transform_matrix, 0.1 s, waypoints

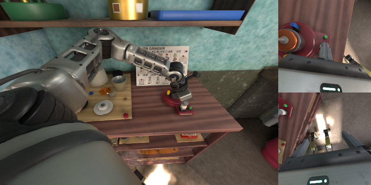R 376 -145 257, 0 0 -100, 0 -100 0, 110. L 506 90 79, 35 -36 -86, -72 -70 0, 0. Head 42 42. Camera 102 56 436, 56 50 -66, 66 -75 0
right matrix: 1.000 -0.001 0.001 0.376 -0.001 -1.000 0.001 -0.145 0.001 -0.001 -1.000 0.257; gripper: 0.110
left matrix: 0.601 -0.717 0.353 0.506 -0.619 -0.697 -0.362 0.090 0.506 0.000 -0.863 0.079; gripper: 0.000
head: 0.725 0.725

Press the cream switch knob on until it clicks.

right matrix: 1.000 -0.007 0.000 0.377 -0.007 -1.000 0.001 -0.145 0.000 -0.001 -1.000 0.257
left matrix: 0.606 -0.714 0.350 0.506 -0.615 -0.700 -0.363 0.090 0.504 0.004 -0.864 0.057
head: 0.722 0.725
